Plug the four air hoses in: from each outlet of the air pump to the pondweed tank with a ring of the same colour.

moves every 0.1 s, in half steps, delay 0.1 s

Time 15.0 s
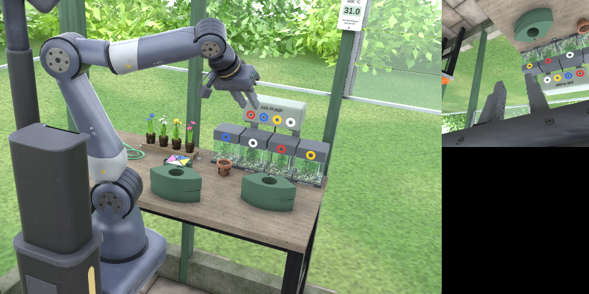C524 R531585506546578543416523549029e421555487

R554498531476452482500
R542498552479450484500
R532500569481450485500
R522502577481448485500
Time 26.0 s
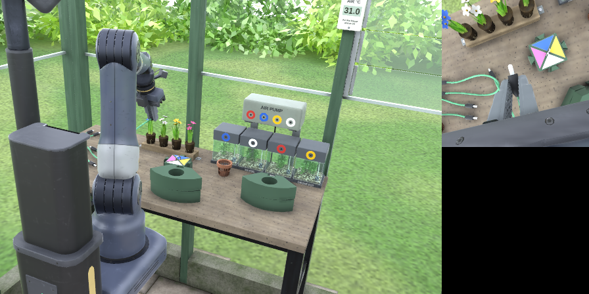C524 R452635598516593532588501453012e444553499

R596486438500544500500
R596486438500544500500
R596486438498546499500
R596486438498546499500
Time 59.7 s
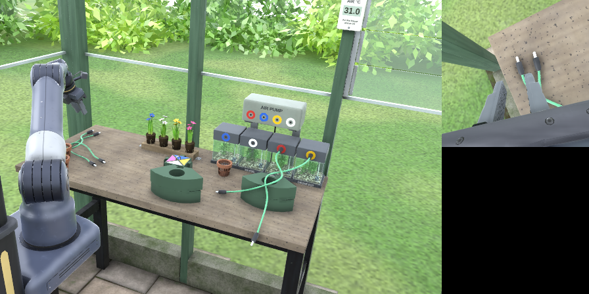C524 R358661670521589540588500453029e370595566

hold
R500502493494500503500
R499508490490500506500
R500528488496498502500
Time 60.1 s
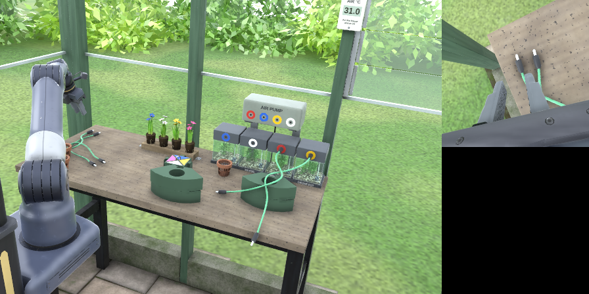C524 R358662669520591537588500453029e371596567

R500544488504498498500
R498542492506498497500
R500528496505500499500
R502512497
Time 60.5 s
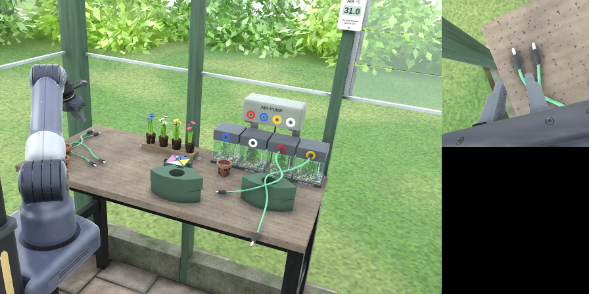C524 R357670668521589540589500454029e370595567

hold
hold
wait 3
R504498498
hold
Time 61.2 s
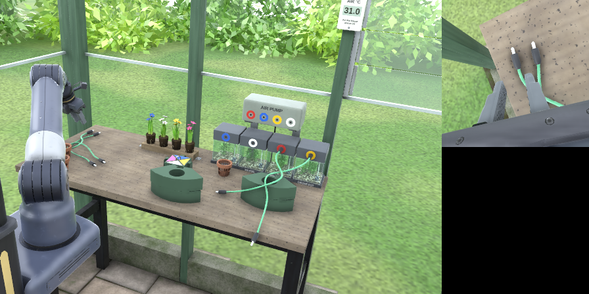C524 R357671668521589540589500454029e370595567

hold
hold
R508510507503498499500
R514524515
R518538522501498498500
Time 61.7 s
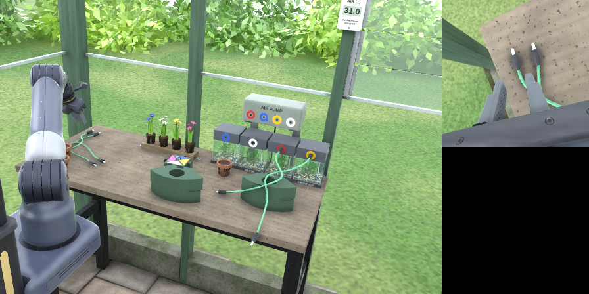C524 R359673669521589541589500455029e371596568

R517544526501496498500
R517542523
R515536518
R510530515
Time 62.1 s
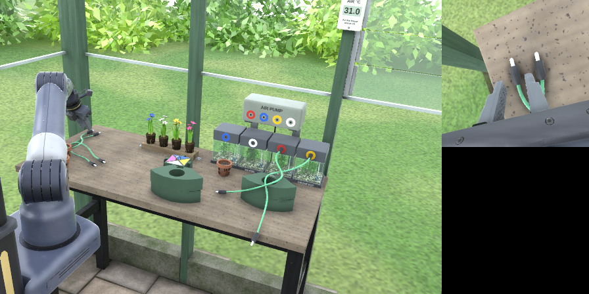C524 R362682675521589541590499456029e372605573

R507524511
R504512505
hold
hold
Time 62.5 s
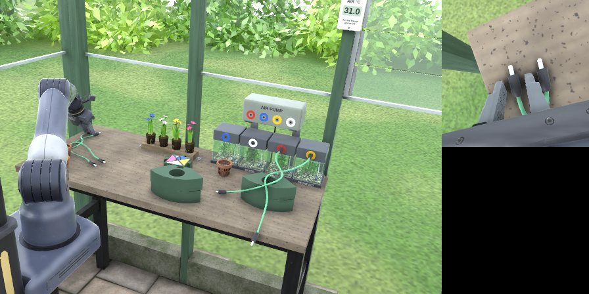C524 R363686677521589541590500456029e372608574

R501500498502500501471
hold
hold
hold
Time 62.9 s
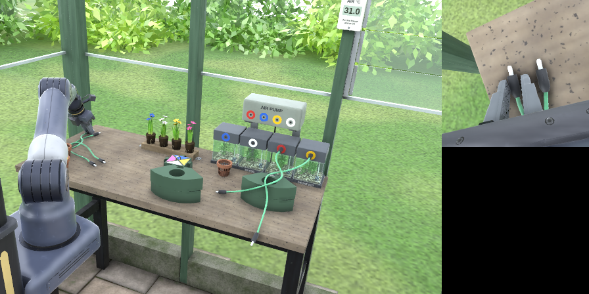C524 R364686677521588542590500456013e372607574

hold
hold
R501490498
R501472498
R504442498
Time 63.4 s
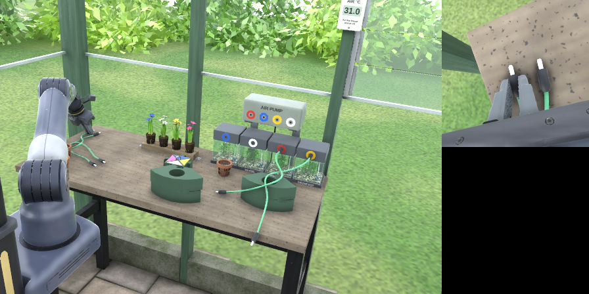C524 R363685677520588542590500456012e372607574

R508416498500498500500
R514398496
R518390497
R522390494498498499500
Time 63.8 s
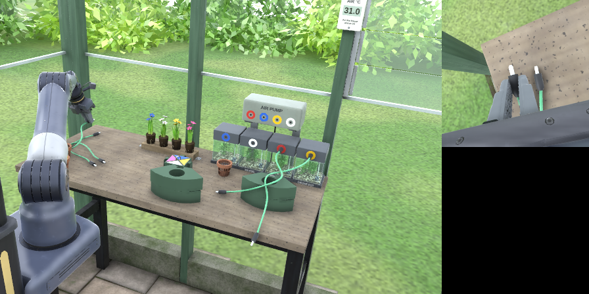C524 R365667677520588542590500457012e374599570

R526390492
R533398480499496502500
R544408463499496502500
R559424446500494500500
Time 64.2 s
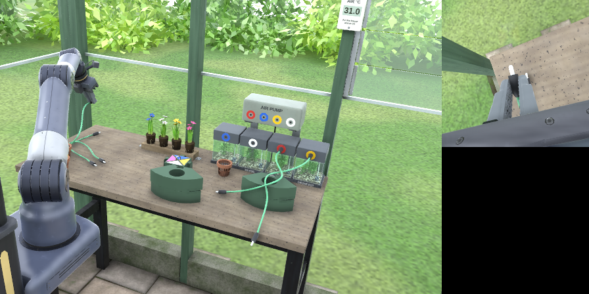C524 R371645674519589542591500459012e379589565

R565444431500494500500
R571462421500494500500
R571478416500492500500
R572484415498492499500
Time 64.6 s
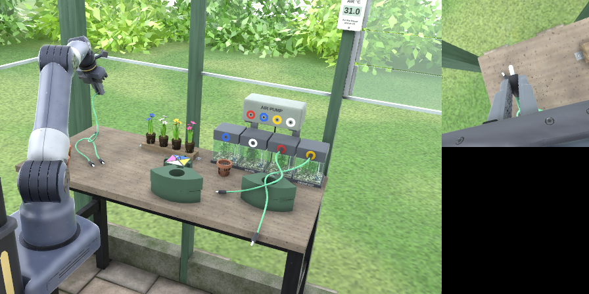C524 R385634659516589543593500464012e387571548

R572486415498494499500
R572486415498494499500
R572486415500492500500
R573486413500492500500
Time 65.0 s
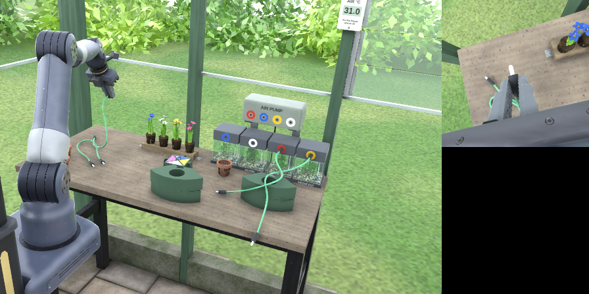C524 R401631641514589544595500469012e394560530

R572486415498494499500
R572486415498494499500
R571488416500492500500
R572486415500492500500
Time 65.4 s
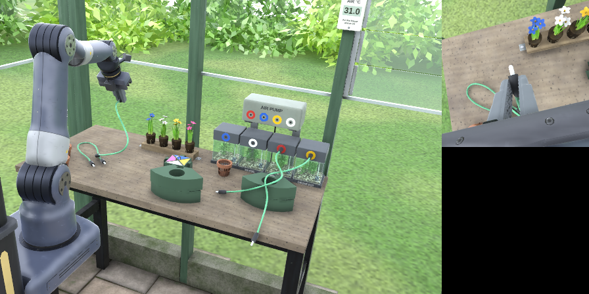C524 R416628623512589545597500475012e397554514

R572486415498494499500
R571486416498494499500
R571488416498492499500
R571488416498492499500
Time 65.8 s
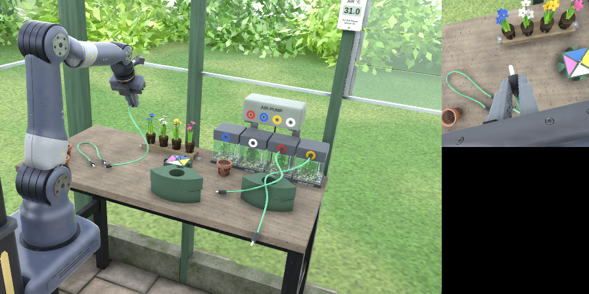C524 R432626605509589545598500480012e396552501

R572488415498492499500
R571486416498494499500
R571488416498494499500
R571488416498492499500
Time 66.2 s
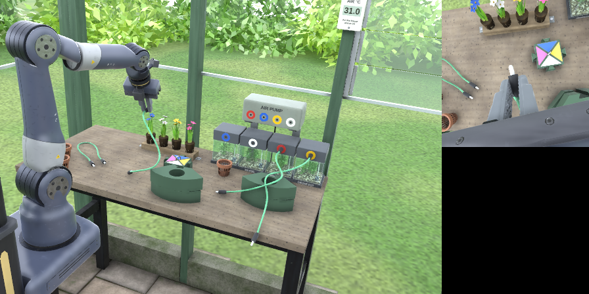C524 R447623587506589546599500486012e394552494

R572488415498492499500
R572486415500492500500
R574486416500494500500
R573488417498494499500
